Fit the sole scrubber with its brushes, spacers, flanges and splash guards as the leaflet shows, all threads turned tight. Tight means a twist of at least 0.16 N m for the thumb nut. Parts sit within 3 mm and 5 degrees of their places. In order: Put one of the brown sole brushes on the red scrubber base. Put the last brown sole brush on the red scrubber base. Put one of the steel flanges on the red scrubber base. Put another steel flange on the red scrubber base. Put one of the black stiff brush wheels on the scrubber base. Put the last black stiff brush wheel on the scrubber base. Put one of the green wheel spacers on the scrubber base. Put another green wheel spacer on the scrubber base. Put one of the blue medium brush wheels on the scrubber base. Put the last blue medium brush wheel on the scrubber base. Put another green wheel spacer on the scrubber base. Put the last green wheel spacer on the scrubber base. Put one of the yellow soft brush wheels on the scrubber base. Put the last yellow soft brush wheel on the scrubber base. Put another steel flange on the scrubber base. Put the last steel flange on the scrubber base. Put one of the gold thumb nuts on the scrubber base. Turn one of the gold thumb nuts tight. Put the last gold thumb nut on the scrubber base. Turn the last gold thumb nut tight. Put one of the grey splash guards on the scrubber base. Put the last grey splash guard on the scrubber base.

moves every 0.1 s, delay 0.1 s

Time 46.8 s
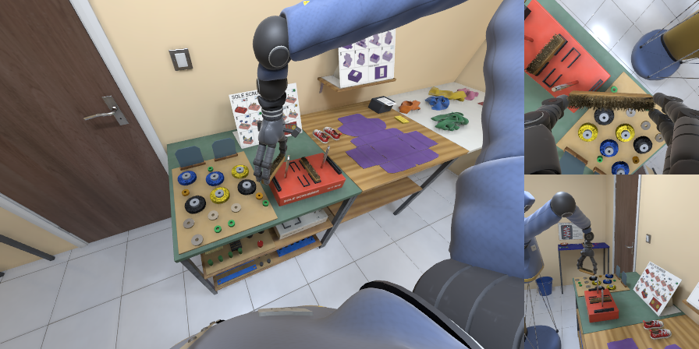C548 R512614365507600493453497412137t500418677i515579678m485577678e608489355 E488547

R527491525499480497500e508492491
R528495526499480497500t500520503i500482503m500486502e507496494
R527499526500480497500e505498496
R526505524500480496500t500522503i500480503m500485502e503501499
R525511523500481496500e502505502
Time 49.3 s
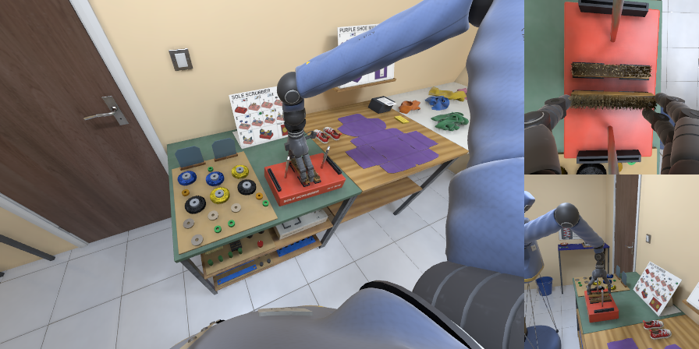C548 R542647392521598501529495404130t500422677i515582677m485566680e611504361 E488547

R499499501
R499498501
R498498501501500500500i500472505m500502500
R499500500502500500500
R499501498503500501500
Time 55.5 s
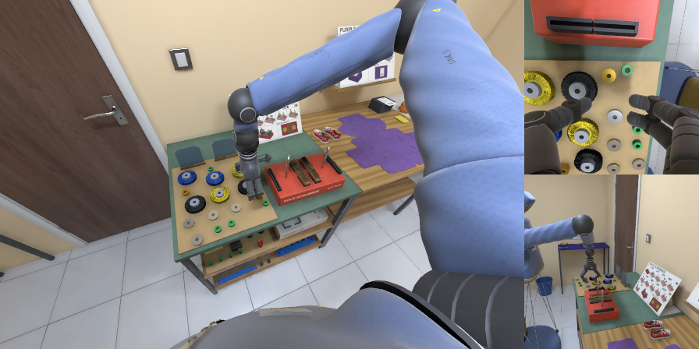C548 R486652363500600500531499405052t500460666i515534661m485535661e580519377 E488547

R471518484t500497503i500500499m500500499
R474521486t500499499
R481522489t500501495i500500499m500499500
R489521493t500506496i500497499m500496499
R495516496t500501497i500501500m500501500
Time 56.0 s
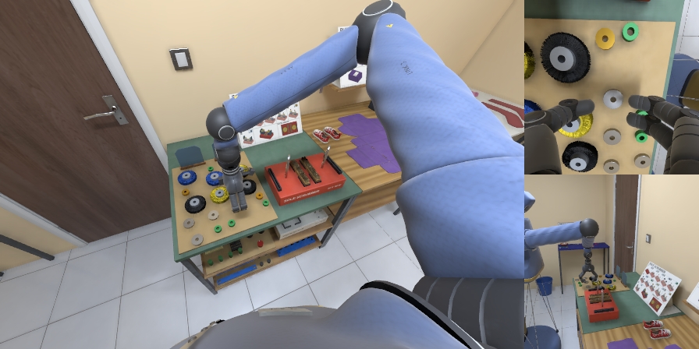C548 R473662357500600499532499405049t500463663i515534660m485534660e567526380 E488547

R498511498t500500498
Ri500502501m500502501
R500501499
hold
hold
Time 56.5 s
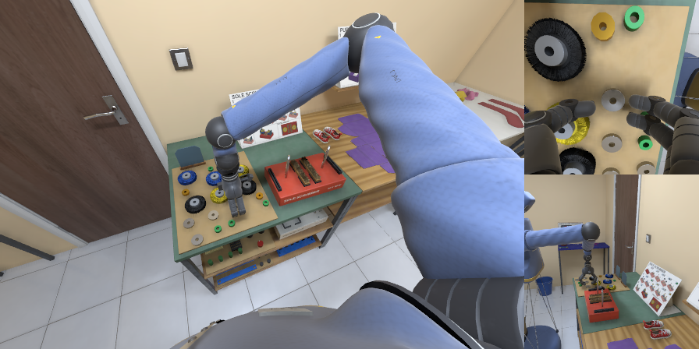C548 R472667356500600499532500405048t500464659i515534660m485534660e565530381 E488547

hold
R500501499t500500499
R500503499
R500504499
R499504500
R499504499
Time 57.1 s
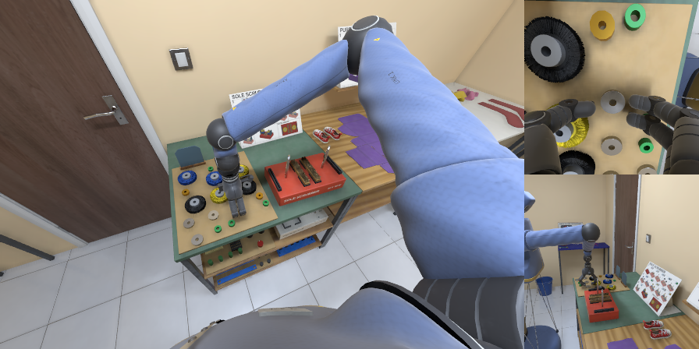C548 R472669356500600499532500405048t500464658i515534660m485534660e565532381 E488547

R500504499
R500504499e497502500
R500504499
R499503499
R499502499
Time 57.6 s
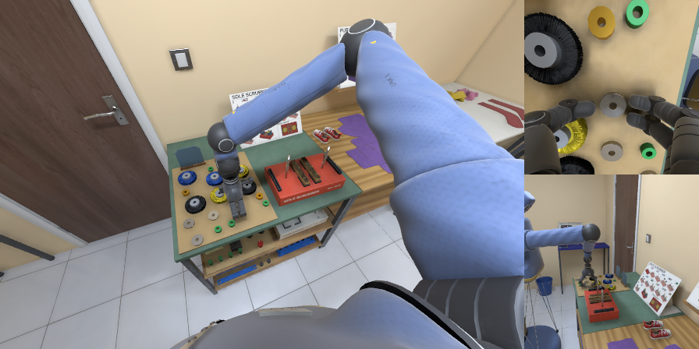C548 R473672356500600499532500405048t500464658i515534660m485534660e564533382 E488547

R499501499
R499502499
R499502499
R499502499
R499501499
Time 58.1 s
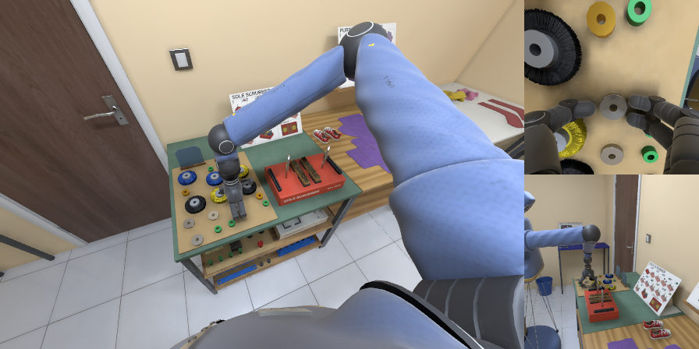C548 R472673357500600499532500405048t500464658i515534660m485534660e564534382 E488547

R499501499
R499502499
R499499499m500501500
hold
Rm500501500
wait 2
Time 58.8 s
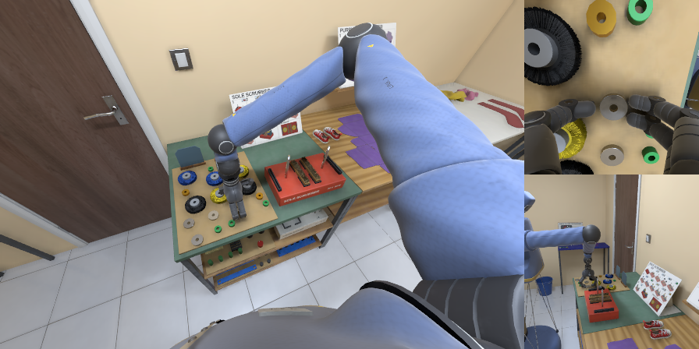C548 R472674357500600499532500405048t500464658i515534660m485535660e564535382 E488547

hold
R500498499t500502500i500498500m500497500
R500496499t500504500i500495500m500495500
hold
Rt500506500i500495500m500495500
Rt500505500i500495500m500495500
Rt500504500i500495500m500495500
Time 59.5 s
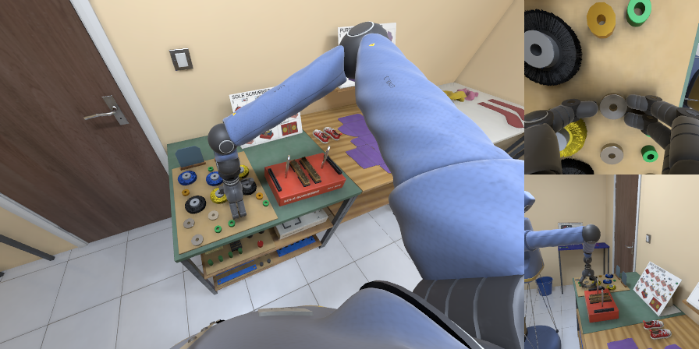C548 R473673357500600500532500405039t500469658i515530660m485530660e564534382 E488547

Rt500503500i500495500m500501500
Rt500499500i500499500m500499500
R499495499t500503498i500497498m500497498
R499490499t500506497i500494497m500493498
R500480499t500504498i500496498m500495498
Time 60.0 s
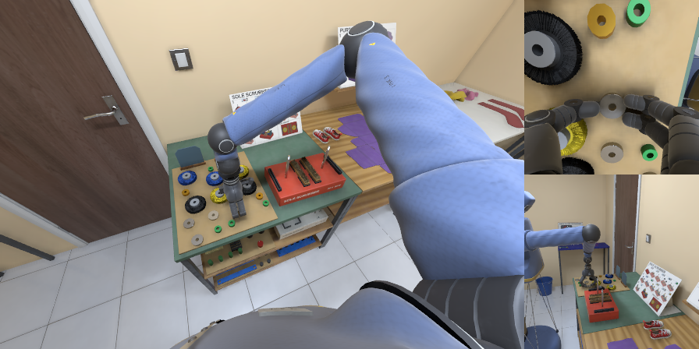C548 R472672357500600500532500405034t500471658i515527660m485527660e564534382 E488547

R502469500t500506497i500495498m500494498
R506456502e514469492
R511448504t500507497i500494498e521463489
R518446507t500508497m500493498e531463487
R525449510t500509496i500493497m500492497
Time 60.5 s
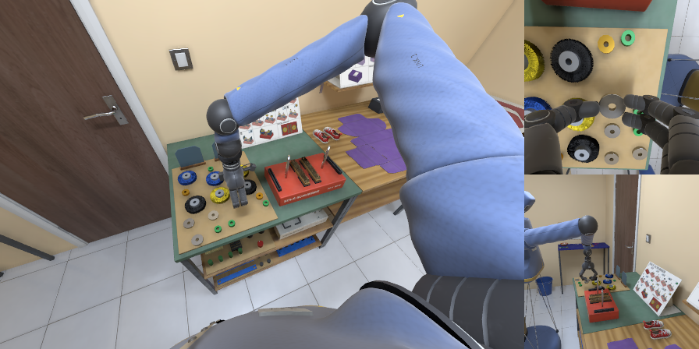C548 R476652358499600500532500405034t500471659i515526660m485527660e570521379 E488547

R531454515
R536459517i500492498
R541464519e550480479
R544468520e550482477
R546473520
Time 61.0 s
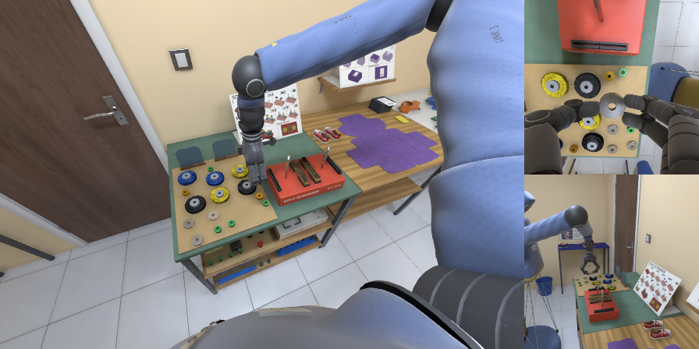C548 R495630367499600500532500405033t500471659i515526661m485527660e594506369 E488547

R548477521
R549481522
R550483523e545499476
R550486523e542501476
R550486523e540504476
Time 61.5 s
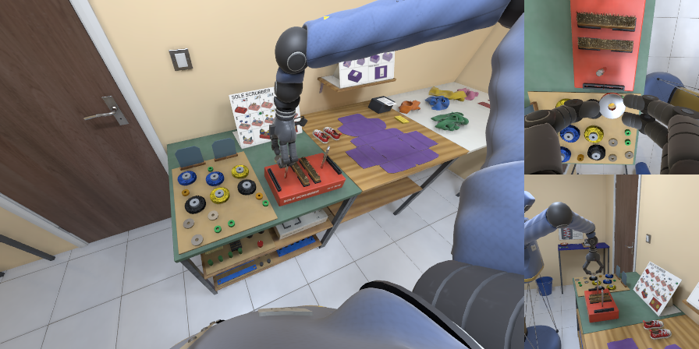C548 R521620379499600499532500405033t500471659i515526661m485527660e620503356 E488547

R551487522e538504475
R551487523e535502475
R551489523e528493474
R550491524e525494475
R550493523e525502478
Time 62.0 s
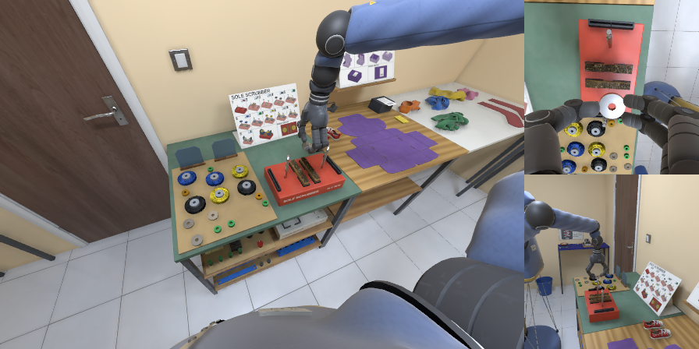C548 R548615391499600499532499405033t500471659i515526661m485527660e640503342 E488547

R551499523e524511483
R545508521e520514488
R536517517e514516494
R521520509
R508516503
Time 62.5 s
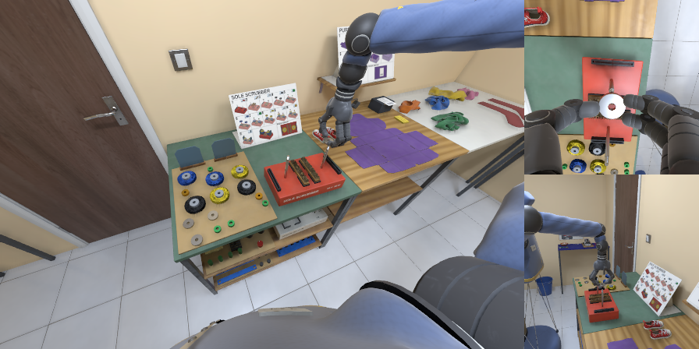C548 R571619402499600499532499405033t500471659i515526661m485527660e651507333 E488547

R501508500
R499502499501500499500
hold
hold
hold
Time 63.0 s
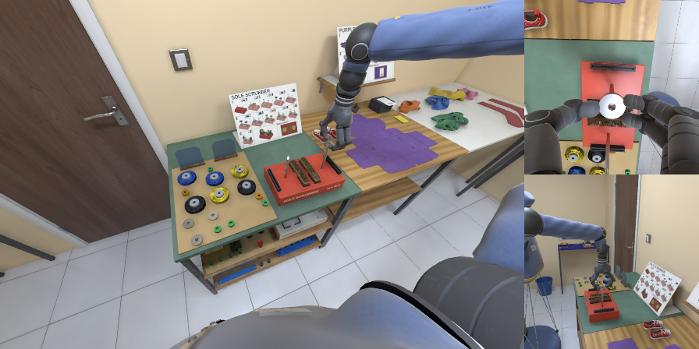C548 R572623402500600500532500405033t500471659i515526661m485527660e652510333 E488547

R499500499
R498502499
R498503499
R499503499
R499503499
R499504499
